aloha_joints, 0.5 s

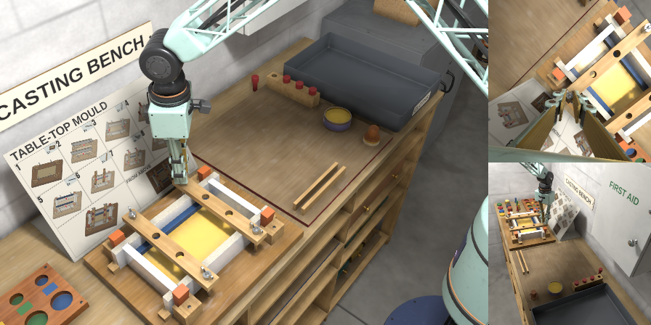R joints -31 42 89 0 50 -8, 759 439 136, 0 0 -100, -63 78 0, 18. Torso joints 131. Camera 85 977 996, 47 -54 -70, -76 -65 0
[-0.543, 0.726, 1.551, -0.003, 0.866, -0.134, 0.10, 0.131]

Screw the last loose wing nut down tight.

[-0.542, 0.726, 1.552, -0.002, 0.865, -0.086, 0.22, 0.131]
